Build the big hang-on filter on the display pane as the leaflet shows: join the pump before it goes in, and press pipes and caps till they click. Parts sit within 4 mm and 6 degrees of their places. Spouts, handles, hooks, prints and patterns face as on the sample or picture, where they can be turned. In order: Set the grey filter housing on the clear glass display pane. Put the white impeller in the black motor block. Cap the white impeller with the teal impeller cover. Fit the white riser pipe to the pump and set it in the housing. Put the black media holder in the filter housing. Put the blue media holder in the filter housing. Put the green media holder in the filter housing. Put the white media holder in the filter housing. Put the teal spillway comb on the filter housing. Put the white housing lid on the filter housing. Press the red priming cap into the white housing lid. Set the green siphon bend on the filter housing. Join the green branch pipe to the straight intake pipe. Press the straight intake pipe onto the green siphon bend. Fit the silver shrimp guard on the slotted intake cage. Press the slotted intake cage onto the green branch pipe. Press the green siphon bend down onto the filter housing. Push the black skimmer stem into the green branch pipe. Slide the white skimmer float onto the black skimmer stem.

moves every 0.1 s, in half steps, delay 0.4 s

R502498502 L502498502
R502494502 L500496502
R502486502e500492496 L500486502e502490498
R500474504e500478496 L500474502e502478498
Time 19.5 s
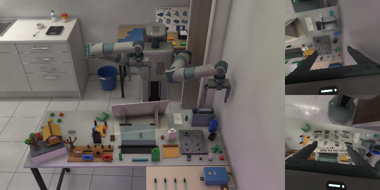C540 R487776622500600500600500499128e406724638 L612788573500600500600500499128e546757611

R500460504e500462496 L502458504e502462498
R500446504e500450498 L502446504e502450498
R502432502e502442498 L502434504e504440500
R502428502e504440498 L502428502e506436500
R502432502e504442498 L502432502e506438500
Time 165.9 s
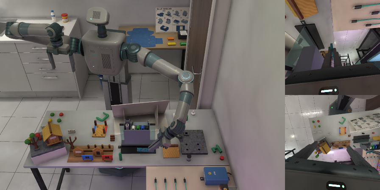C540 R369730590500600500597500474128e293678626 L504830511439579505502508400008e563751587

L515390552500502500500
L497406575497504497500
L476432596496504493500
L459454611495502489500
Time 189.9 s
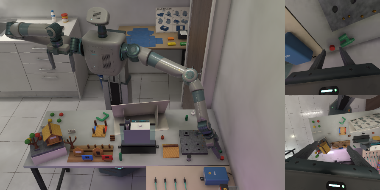C540 R369730590500600500597500474128e293678626 L622863524548587487526500597059e571756601

hold
hold
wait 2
L504504501
L510514500
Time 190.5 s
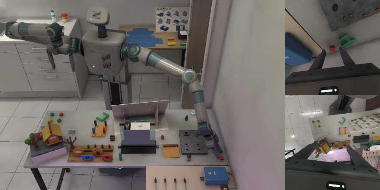C540 R369730590500600500597500474128e293678626 L623864524548587487526500596059e571757601

L518526498
L519534495
L517530496
L512522499
L506510501
hold
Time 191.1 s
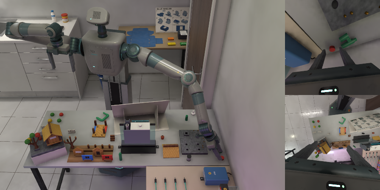C540 R369730590500600500597500474128e293678626 L625867524548587487526500596059e570759599

hold
hold
L498498500500500498460
L498496500500500500460
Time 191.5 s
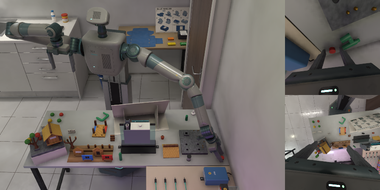C540 R369730590500600500597500474128e293678626 L627871523548587487526500596059e567763596

L499496502500500500460
L499496502500500500472
L499494502
L499488502
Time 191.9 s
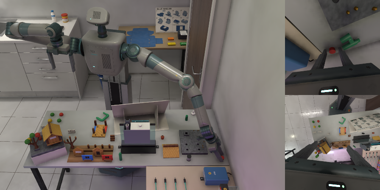C540 R369730590500600500597500474128e293678626 L627871523548587487526500596035e566764596

L499478502
L497460505
L491440504
L481418509
L469402509
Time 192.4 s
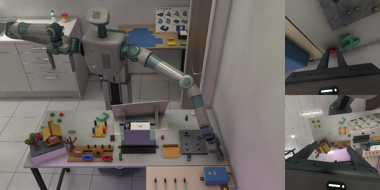C540 R369730590500600500597500474128e293678626 L627871523548587487526500596027e566764596

L460396514
L454400515
L460418514
L467440510
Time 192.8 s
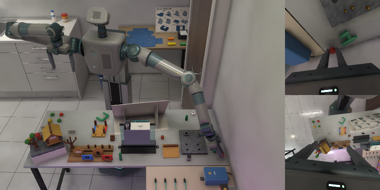C540 R369730590500600500597500474128e293678626 L626863523548586487527500596027e570758600

L481464507
hold
L495492503
L497496503
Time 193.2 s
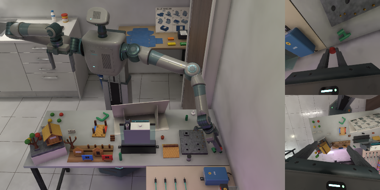C540 R369730590500600500597500474128e293678626 L620848525549586487527500596027e576748608

hold
hold
hold
B497498498
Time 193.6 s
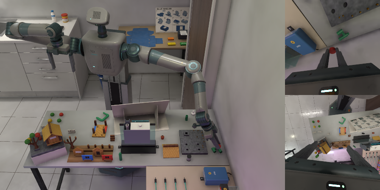C540 R369730590500600500597500474128e293678626 L617844526548587487526500596027e577746610

B490494493
B479487485
B467480476
L495486512498500499500 B458475470
B451471465
B447469462
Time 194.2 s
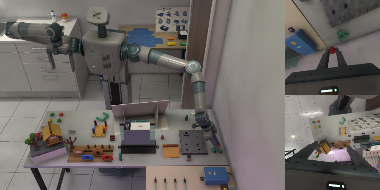C540 R368731591500600501596500473128e292678629 L616845525548587487527499596027e576746611

B445468460
B447469461
B451471464
B457475469
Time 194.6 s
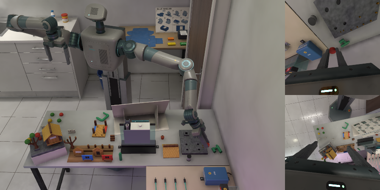C540 R354730617500600500594500465128e282678661 L596843530547586482535500594027e565745618

B465479475
B476485482
B487492490
hold
